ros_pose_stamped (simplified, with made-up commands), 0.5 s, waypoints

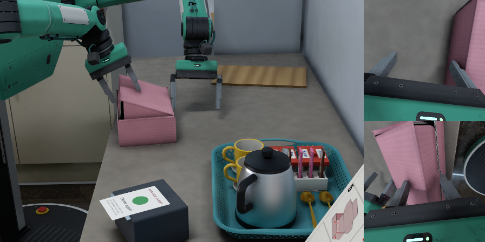R 453 -21 907, 32 20 -92, -79 -48 -38, 63. L 607 94 848, 14 -40 -91, -87 -48 8, 110. Base. Camera 1208 -1266 1460, -39 83 -41, 91 42 -3
right_pose: {position: {x: 0.4535, y: -0.0215, z: 0.9072}, orientation: {x: -0.855, y: 0.480, z: -0.094, w: 0.169}}
right_gripper: {position: 0.0630}
left_pose: {position: {x: 0.6073, y: 0.0945, z: 0.8478}, orientation: {x: 0.845, y: -0.489, z: 0.166, w: 0.141}}
left_gripper: {position: 0.1100}
base: {forward: 0.0000, left: 0.0000, turn_left: 0.000}

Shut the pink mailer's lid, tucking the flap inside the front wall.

right_pose: {position: {x: 0.4417, y: -0.0290, z: 0.8740}, orientation: {x: -0.855, y: 0.482, z: -0.094, w: 0.169}}
right_gripper: {position: 0.0627}
left_pose: {position: {x: 0.6075, y: 0.0947, z: 0.8477}, orientation: {x: 0.845, y: -0.488, z: 0.166, w: 0.141}}
